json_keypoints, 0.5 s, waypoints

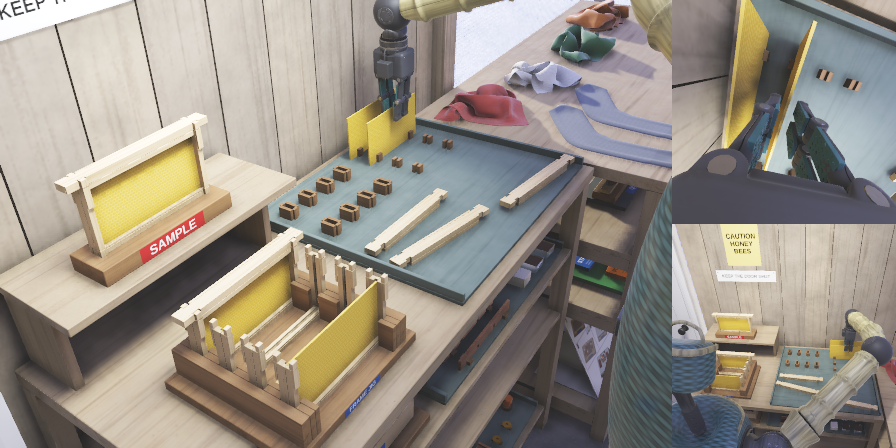R 882 -530 970, 0 -1 -100, -100 -1 0, 20. Base. Camera 83 707 1614, 53 -65 -55, -80 -60 -5
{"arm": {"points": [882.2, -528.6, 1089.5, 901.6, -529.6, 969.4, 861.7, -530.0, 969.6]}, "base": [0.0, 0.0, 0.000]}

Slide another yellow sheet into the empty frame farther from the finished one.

{"arm": {"points": [882.1, -528.3, 1103.8, 891.7, -529.5, 983.7, 871.7, -529.7, 983.8]}, "base": [-0.1, 0.0, 0.000]}
